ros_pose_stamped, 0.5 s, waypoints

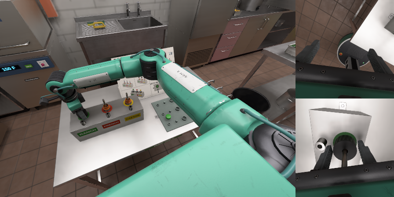R 593 111 137, 0 0 -100, 98 19 0, 58. L 449 393 276, 0 0 -100, 26 -97 0, 110. Base. Head -27 48. Camera 125 -33 648, 59 -31 -75, -46 -89 0
right_pose: {position: {x: 0.5932, y: 0.1111, z: 0.1370}, orientation: {x: 0.637, y: 0.771, z: 0.001, w: 0.001}}
right_gripper: {position: 0.0580}
left_pose: {position: {x: 0.4489, y: 0.3927, z: 0.2756}, orientation: {x: 0.991, y: 0.130, z: -0.002, w: 0.000}}
left_gripper: {position: 0.1100}
base: {forward: 0.0000, left: 0.0000, turn_left: 0.000}
head: {pan: -0.474, tilt: 0.843}

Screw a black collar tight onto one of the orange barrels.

right_pose: {position: {x: 0.5940, y: 0.1117, z: 0.1367}, orientation: {x: 0.199, y: 0.980, z: -0.001, w: 0.000}}
left_pose: {position: {x: 0.4489, y: 0.3928, z: 0.2755}, orientation: {x: 0.991, y: 0.130, z: -0.002, w: 0.000}}
base: {forward: 0.0001, left: 0.0002, turn_left: 0.000}
head: {pan: -0.472, tilt: 0.843}
